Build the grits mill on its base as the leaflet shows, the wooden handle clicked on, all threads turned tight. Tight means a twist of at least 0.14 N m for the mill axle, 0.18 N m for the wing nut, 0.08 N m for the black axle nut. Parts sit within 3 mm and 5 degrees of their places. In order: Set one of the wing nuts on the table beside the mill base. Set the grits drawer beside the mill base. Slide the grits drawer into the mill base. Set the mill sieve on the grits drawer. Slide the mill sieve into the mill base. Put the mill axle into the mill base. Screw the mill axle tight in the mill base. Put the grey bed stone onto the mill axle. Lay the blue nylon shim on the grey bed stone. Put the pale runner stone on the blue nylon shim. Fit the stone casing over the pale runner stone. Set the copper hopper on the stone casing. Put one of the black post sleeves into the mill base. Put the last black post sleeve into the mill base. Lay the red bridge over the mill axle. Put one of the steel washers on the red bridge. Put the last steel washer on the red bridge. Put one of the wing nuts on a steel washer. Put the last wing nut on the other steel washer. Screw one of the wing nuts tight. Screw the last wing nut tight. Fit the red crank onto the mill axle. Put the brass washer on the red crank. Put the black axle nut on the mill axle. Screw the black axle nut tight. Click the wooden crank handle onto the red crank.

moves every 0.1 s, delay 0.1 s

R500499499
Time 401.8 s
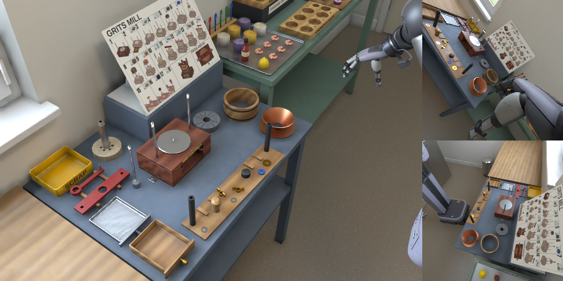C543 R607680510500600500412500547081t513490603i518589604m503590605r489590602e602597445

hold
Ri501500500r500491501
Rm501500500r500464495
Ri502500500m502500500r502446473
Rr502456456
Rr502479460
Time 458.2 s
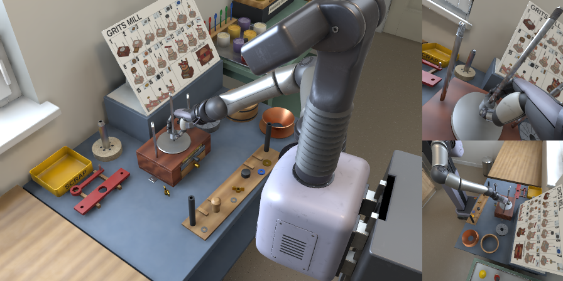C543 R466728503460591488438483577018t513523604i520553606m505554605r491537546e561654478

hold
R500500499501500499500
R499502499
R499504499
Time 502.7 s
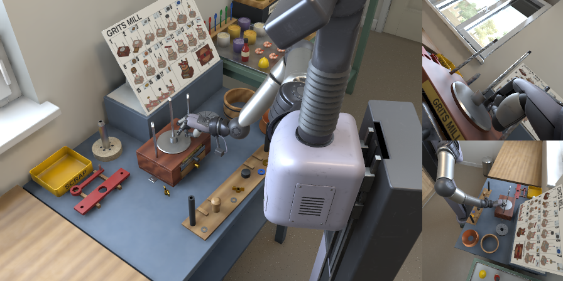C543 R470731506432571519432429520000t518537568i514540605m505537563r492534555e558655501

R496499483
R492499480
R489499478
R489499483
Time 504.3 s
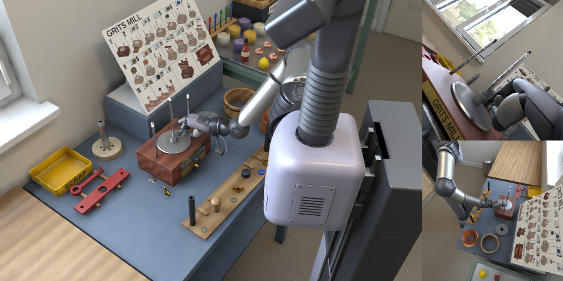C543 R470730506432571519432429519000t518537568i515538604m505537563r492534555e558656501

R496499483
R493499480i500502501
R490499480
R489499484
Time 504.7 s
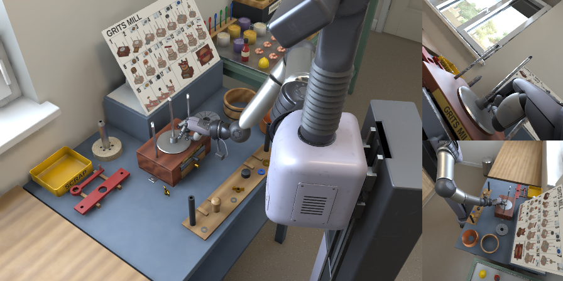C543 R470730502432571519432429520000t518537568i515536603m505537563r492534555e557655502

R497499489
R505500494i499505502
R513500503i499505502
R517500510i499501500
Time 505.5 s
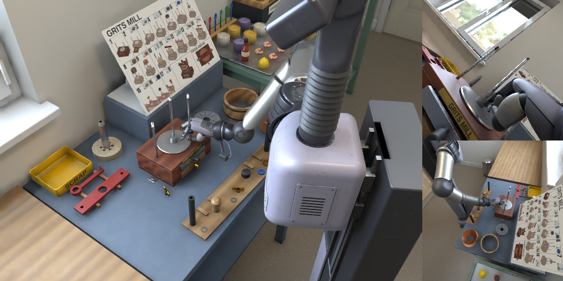C543 R473730502432571519432429520000t518537568i515539604m505537563r492534555e561656500

hold
hold
R497500509
R494500518
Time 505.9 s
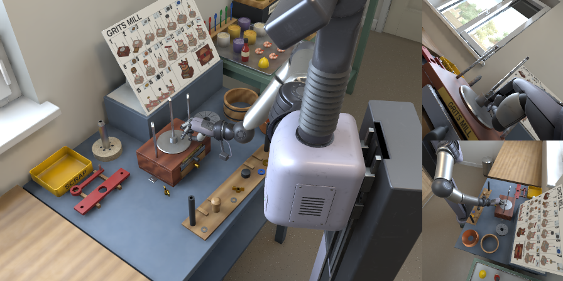C543 R473730502432571519432429520000t518537568i515540604m505537563r492534555e561656500

R490500519
R489500513
R491500503
R494499494
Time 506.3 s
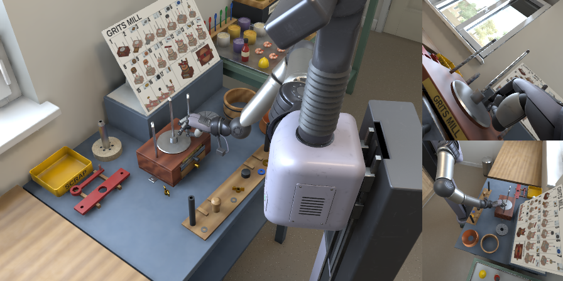C543 R471731507432571519432429519000t518537568i515540604m505537563r492534555e559656501

R496499488
R497499484e495500501
R496499482e490499502
R492499479e484497503
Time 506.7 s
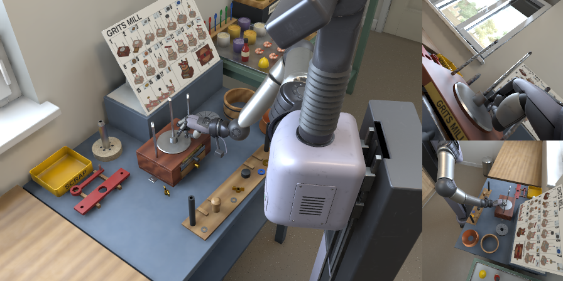C543 R470731506432571520432429520000t518537568i514540605m505537563r492534555e557655502

R490498477i500501500e477495504
R489498475e475494504
R491497475i500498499e485496503
R495497477e500501500
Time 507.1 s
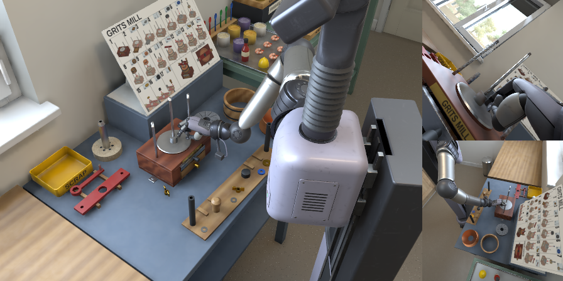C543 R471731505433570522433429522000t518537568i514543605m505537563r492534555e554655502

R496499495501500499500i501496499 B500500500
hold
R503502515501503500500i500500501
hold
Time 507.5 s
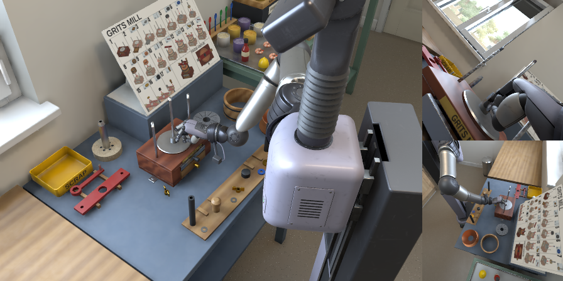C543 R469731501433571523432430520000t518537568i515536603m505537563r492534555e554655502

Ri499505502
Ri499503501
R503499498500499500500i499503501
R508501499499497501500i499504501
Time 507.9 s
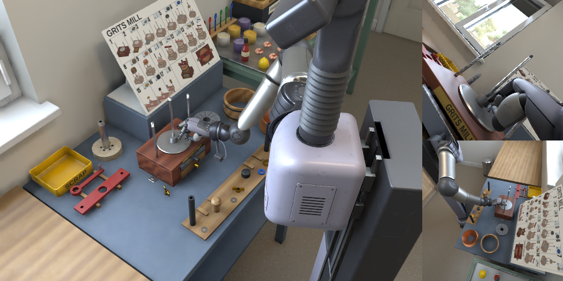C543 R471731503433571523432429521000t518537568i515537603m505537563r492534555e554655502

R511501506i499506502
R511501515i499503501
R502500520i500500501
R493500520
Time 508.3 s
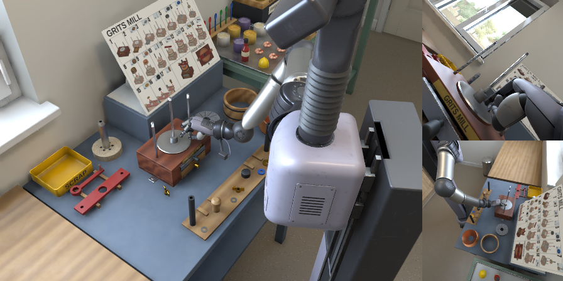C543 R473732506432570520433429520000t518537568i514542605m505537563r492534555e558655502

R486499514
R484499507i500499500
R486499497i500498499
R490499489i500499500
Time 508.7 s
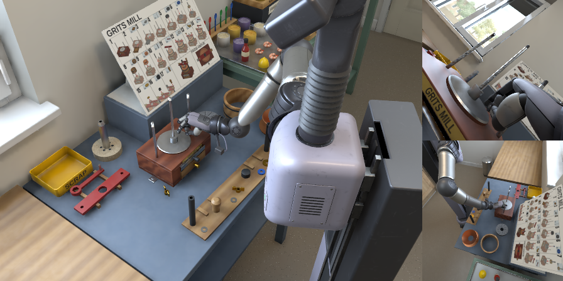C543 R470732510432570520433429520000t518537568i514541605m505537563r492534555e555655502

R493499483
R495500480e479494502
R498499482e486495502
R501499483
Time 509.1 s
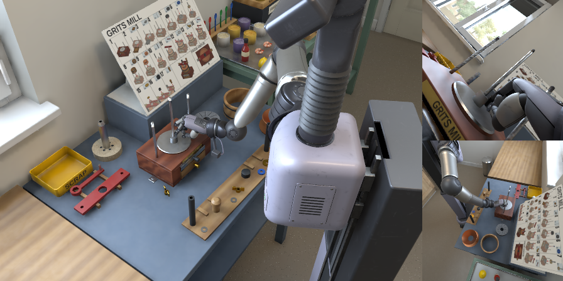C543 R468732507432570521433429521000t518537568i514541605m505537563r492534555e550653503

R504498483
R506498483e516505497
R505497484i501495499e516505498
hold
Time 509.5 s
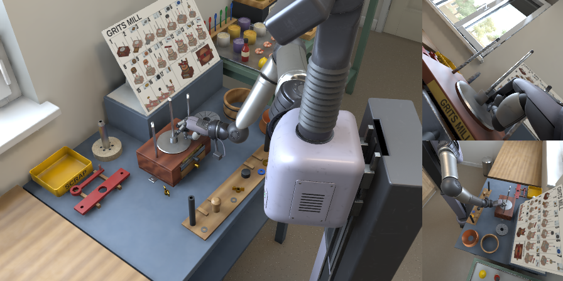C543 R470732506432570522433429522000t518537568i513548607m505537563r492534555e550653503

hold
R500496486500497500500i502490497
Ri502489497
Ri502488497
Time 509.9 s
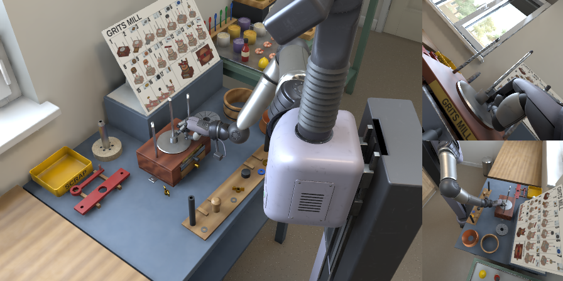C543 R470732506433571522433429522000t518537568i513549607m505537563r492534555e552654503

Ri502487496
R502497485i502486496
R506496485i503484495
R510496486i503483494
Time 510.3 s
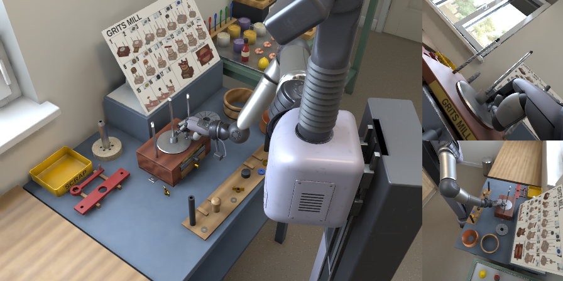C543 R470732506432570522433429522000t518537568i513549607m505537563r492534555e553654503

R514496486i503481494
R514496487i503481493
Ri501495498
Ri500501501
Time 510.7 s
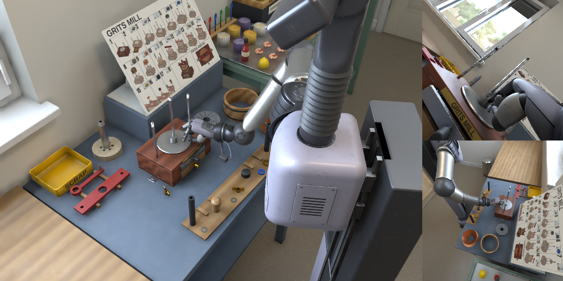C543 R474731501432570520433429520000t518537568i516533602m505537563r492534555e559656501

Ri499504502
Ri499503501
Ri499504501
R500499499i500501500
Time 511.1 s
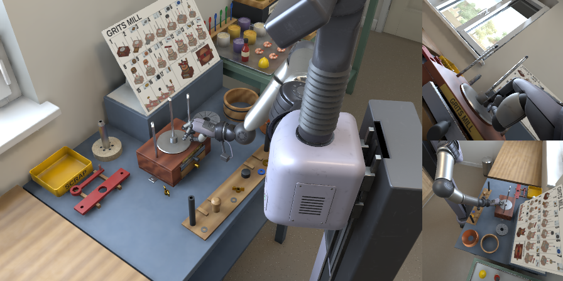C543 R474731502432570520433429520000t518537568i515537604m505537563r492534555e560656501

Ri499504501
R503497498i499503501
R509492495
R516486492500500499500i500501501
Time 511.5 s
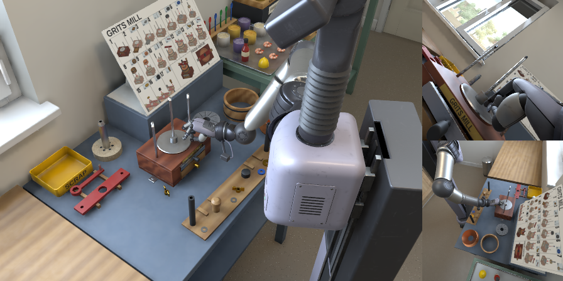C543 R475731502432570520432429520000t518537568i515539604m505537563r492534555e561656501

R519483492i500501500
R517484493i500501500
hold
hold
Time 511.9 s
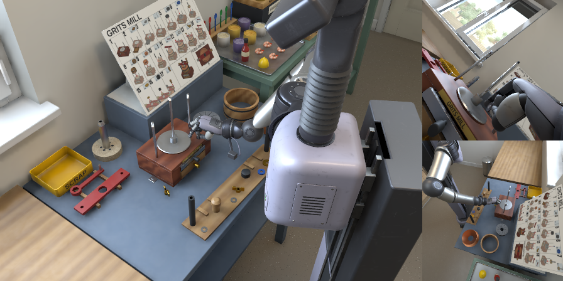C543 R480726500432571520432430520000t518537568i515540604m505537563r492534555e571655497

R501498499
hold
R500499499
hold
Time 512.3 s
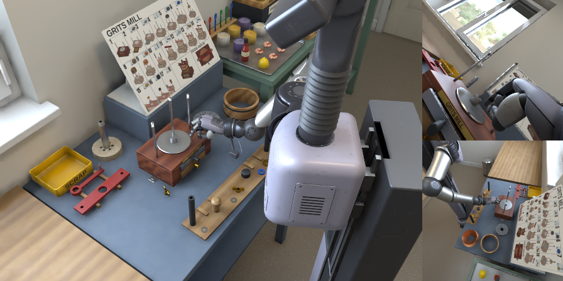C543 R481726500432571520432430520000t518537568i515540604m505537563r492534555e573654496

Rt499500507i499509503m500501503r500500501
Rt497490525i498532503m499508518r500501511
Rt497468534i501555494m498536533r498518534
Rt497443522i504559483m498562527r497555539
Rt496443502i505542483m499562511r497572522
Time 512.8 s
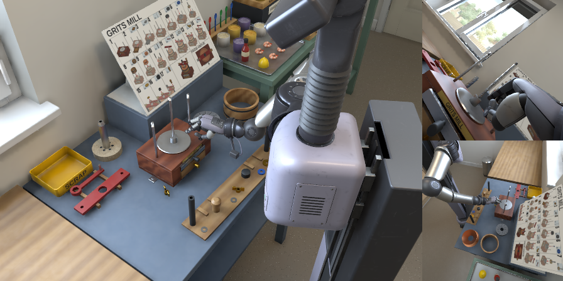C543 R481726500432571520432430520014t515529590i513567608m504545582r491535569e573654496

Rt498460490i503520488r500557502
Rt499481488i502511490m501520493
Ri501508492r501512493
Rt501497496i501506493
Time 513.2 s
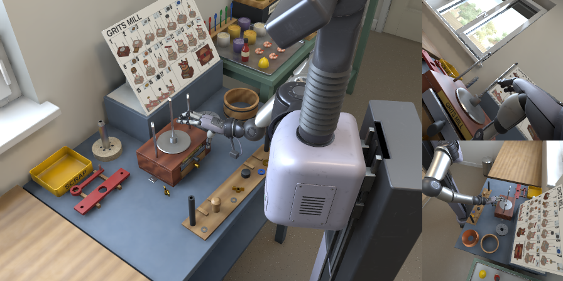C543 R481726500432571520432430520081t512472593i517606595m503606593r489604592e573654496

hold
Rt500499499
R500500499t500502502i500492505m500497503r500497503
R504501500500502499500t500505504i500493505m500495504r500495504
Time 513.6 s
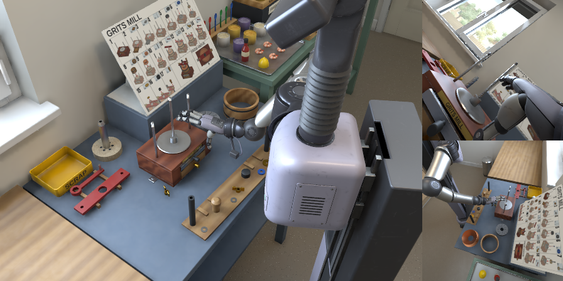C543 R481726500432571520432430520081t513469589i518612589m504611591r489610588e573654496

R509502501499504498500t500504504i500494505m500495504r500495504
R517503504496507495500t500503503i500497502m500496503
R523505508494510493500
R528508515491515490500t500501501r500499501
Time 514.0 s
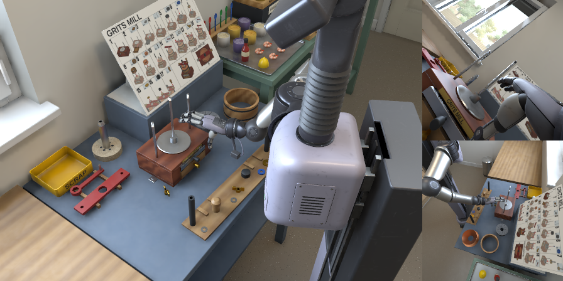C543 R483726500434572521431431523081t513473593i518605594m504605595r490605592e575654495

R530512523488519488500t500504502i500496503m500498501
R526516536484524487500t500498499i500500501m500500501
R519521547480528487500t500504502i500497501m500498501
R508526560476531488500t500499500i500502499m500501500
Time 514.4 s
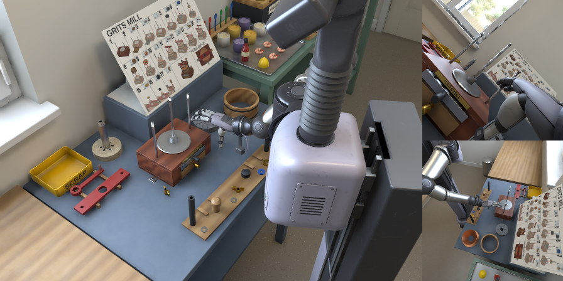C543 R493730507447582523430443544081t513476595i518602596m504604596r490605593e581652492

R499529568474533490500
R493526569473533492500i500502499
R491522565474533495500
R491515556476531498500
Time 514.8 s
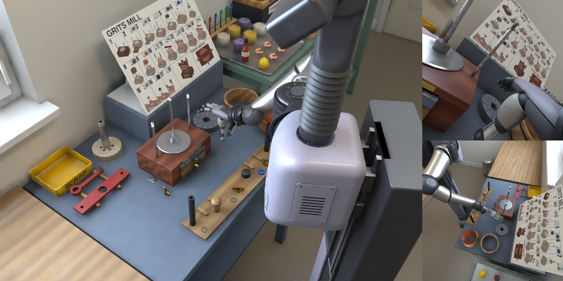C543 R495739526464592514445468577081t513475595i518604595m504604596r490604593e573651497

R492509547479528500500
R494505537482524502500
R496505529486520503500
R497509519490514502500
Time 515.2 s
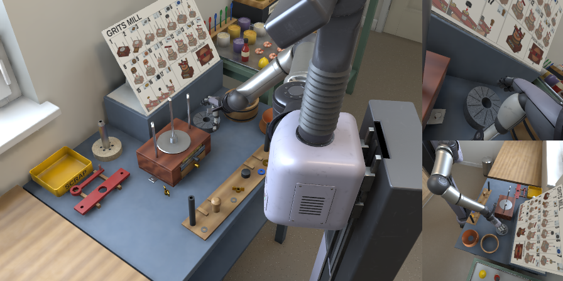C543 R493744542468595501472490596081t513475595i518603595m504604596r490604593e562650501

R498512511
R499511504
hold
R500502500500501500500
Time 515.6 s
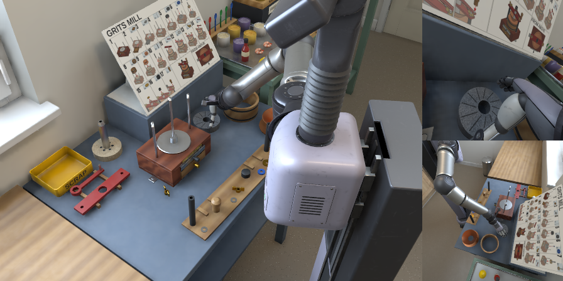C543 R492747547466594496484498599081t513475595i518603595m504604596r490604593e556651502

hold
hold
hold
R500505497
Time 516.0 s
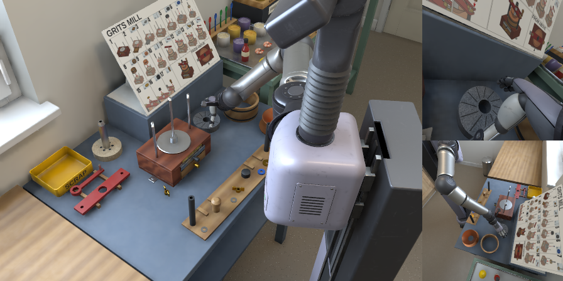C543 R492748547466594496485498599081t513475595i518603595m504604596r490604593e555651503

R500511495
R500516494
R500516496
R500511498
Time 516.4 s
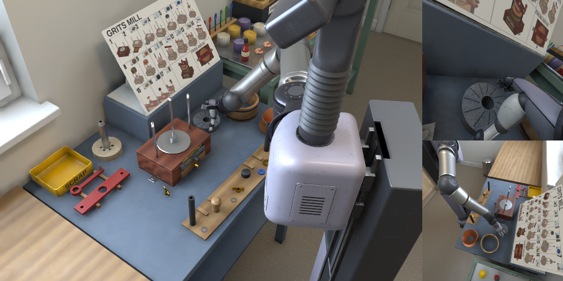C543 R492751546466594496485498599081t513475595i518603595m504604596r490604593e552652503

hold
hold
R500500499t500503502i500496503m500495503r500496503
Rt500505503i500495503m500494503r500495504
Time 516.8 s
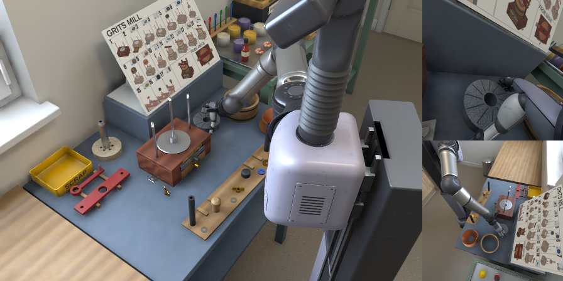C543 R493753546466594496485498599081t513475595i518603595m504604596r490604593e549652503

Ri500495504m500494504r500495504
Ri500495503m500495503r500494503
Rt500502501i500501500m500496503r500494504
Ri500501499m500495503r500494503
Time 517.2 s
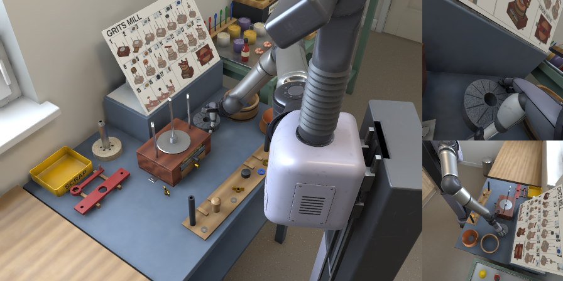C543 R493754546466594497485498599081t513480598i518599599m504597601r490598598e549652503

Rt500503502m500495503r500495503
Rt500503502m500495503r500494502
Rt500503502m499500500r500495502
Rt500504502m500500499r500496501
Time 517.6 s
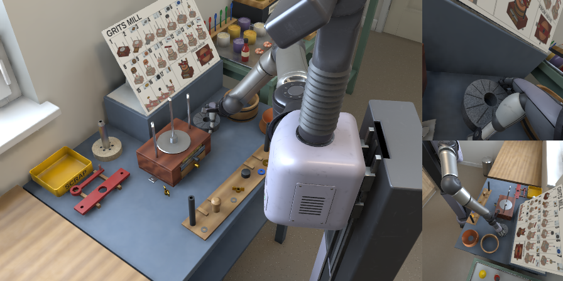C543 R493754546466594497485498599081t513483600i518600598m504594604r490591601e549652503

Rt500504502r500498501
Rt500506503
hold
Rt500505502i500497502m500498501r500502499
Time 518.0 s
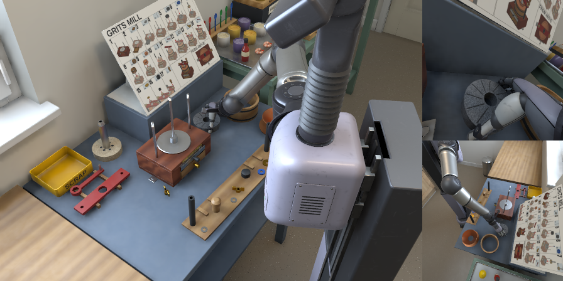C543 R493754546466594497485498599081t512486602i518600597m503595602r490590602e549652503

Rt501518503i500490504m500494501r500500499
Rt501531503i499484506m500489502r500498501
Rt501535502i499482506m500487502r500496501
Ri499482505m500487502r500496501
Rr500494502
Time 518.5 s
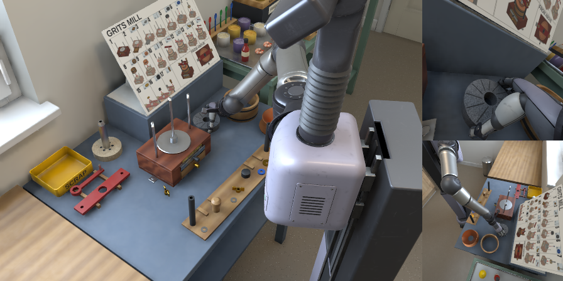C543 R493754546466594497485498599081t512493603i517598599m503594603r490591602e549652503

Rm500487502r500500501
Rr500501500
Ri500483505r500498500
hold
Rr500496501
Rr500501500
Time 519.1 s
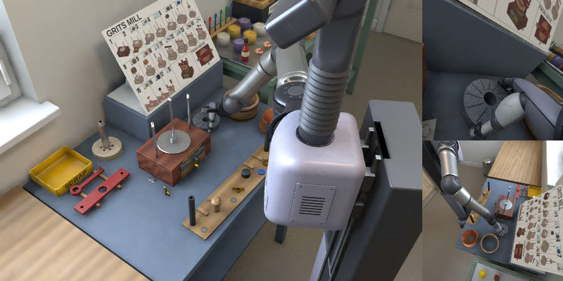C543 R493754546466594497485498599081t512492603i517597599m503594603r489590602e549652503

hold
hold
Rr500496501
hold
hold
Rm500487502r500502499
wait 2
Rt500530501r501496501
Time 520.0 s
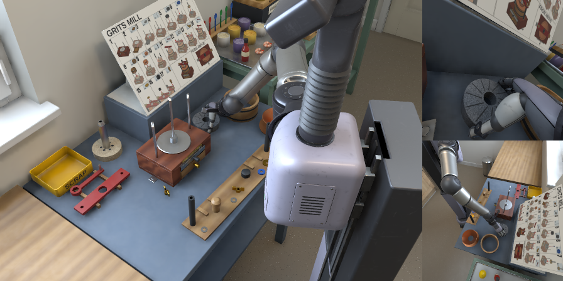C543 R493754546466594496485498599081t513492603i517598599m503594603r490590601e549652503

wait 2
R500492499r500502500
R500485499
R500478499
R500475499t501532502i501478507m501482503r500494502
R500480499t503531500i501478507m501482501
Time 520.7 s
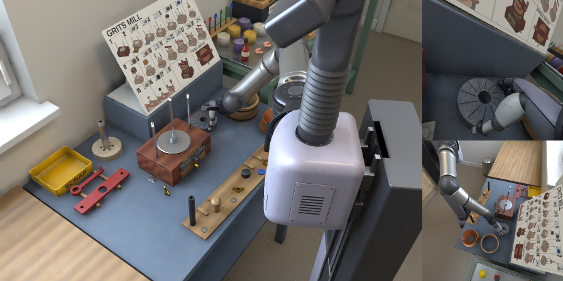C543 R493751546466594496485499599078t511500605i517592601m503589604r489592601e553652503

Rt503525495i500481503m501476499
Rt504528488i499474497m500477497r500497501
Rt503522488i499477495m500482497r500498500
Rt499494503i500510499m500498501r500499499
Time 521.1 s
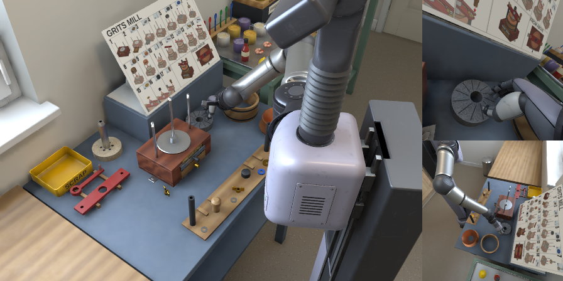C543 R493746546466594496485498599017t514535601i517563606m504564604r490586603e557651502

Ri501511501m500499502
Ri501501501m500499502r500498499
Rt499495503i500495500r500497499
Rt499501501i500495500m500495500r500496500
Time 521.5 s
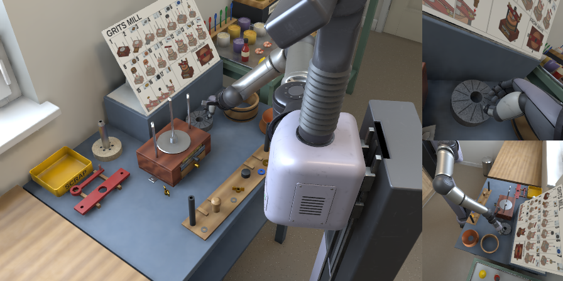C543 R493746546466594496485498599017t513531604i518564605m504557605r490584603e557651502

Ri500495500m500495500r500495500
Rt500504500m500495500r500495500
Rt500504500i500495500m500495500r500495500
Rt500504500i500495500m500495500r500495500
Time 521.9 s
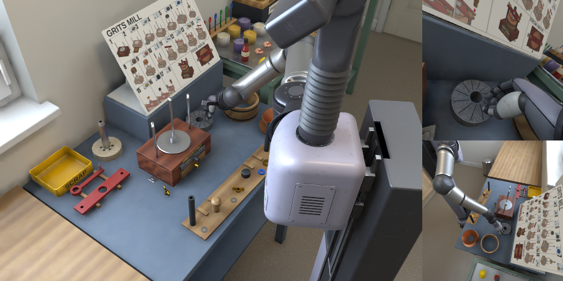C543 R493746546466594496485498599010t512532605i518556605m504552605r490578602e557651502

Rt500504500i500495500m500495500r500495500
R500498499t500495500i500499500m500504500r500482500
R500493500500501500500t500482500i500509500m500514500r500488500
R499489502500502500500t500474500i500518500m500518500r500500499
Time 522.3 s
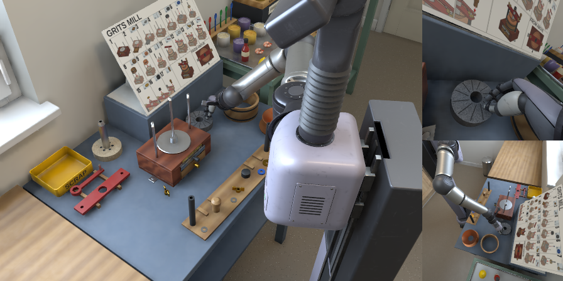C543 R493746546466594496485498599002t513535605i518551605m504547605r490570602e557651502

R498492506500506500500t500470500i500524500m500526500r500515500
R497497510500511500500t500471499i500527500m500528500r500522501
R494502512500519500500t500473496i500527496m500529497r500526497
R490504512500526500500t500475492i500526490m500527492r500524493
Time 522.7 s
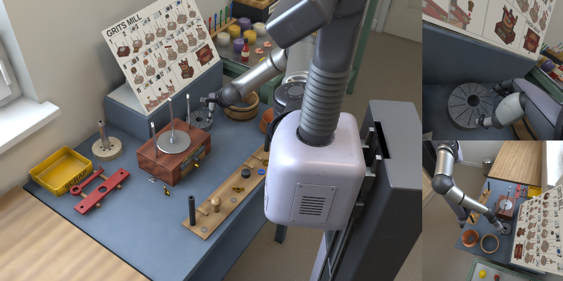C543 R492744548466594498490499599060t513503605i518577606m504575606r490577603e558650502

R486501504500530500500t500480490i500517490m500517492r500516493
R484499495501529500500m500512493r500511494
R484497486501524500500r500507496
R486499483501519500500m500503498r500504497
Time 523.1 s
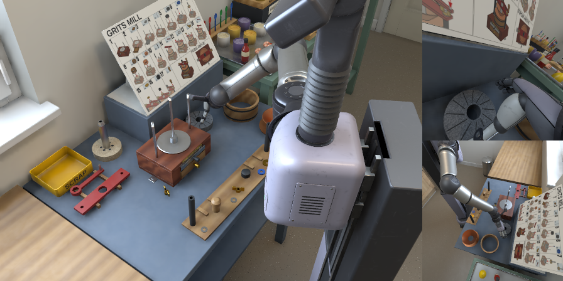C543 R489745551467594508519499598081t513477596i518601597m504601598r489600596e549651503

R490504485500512500500
R494509490500507500500
R497510495
R499506498
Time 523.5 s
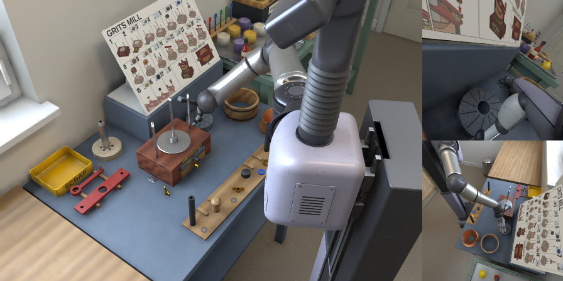C543 R485746546469594513535498594081t513475595i518603595m504604596r489604593e542652504

hold
hold
hold
R500506498
R500513498
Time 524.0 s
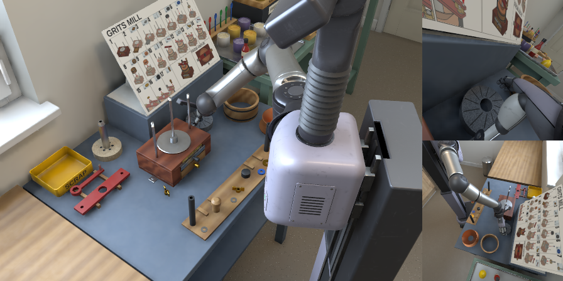C543 R485747546469594514536498593081t513475595i518603595m504604596r489604593e540653504

R500517498
R500517499
R500512499
hold
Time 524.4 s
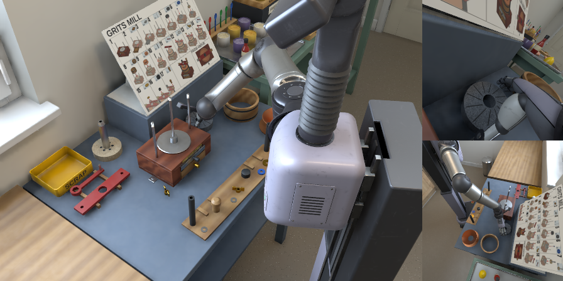C543 R485752546469594514536498593081t513475595i518603595m504604596r489604593e536654503

hold
R501500499t500503502i500496503m500496503r500496503
Rt500505504i500495504m500495504r500495503
Rt500505503i500495503r500495503
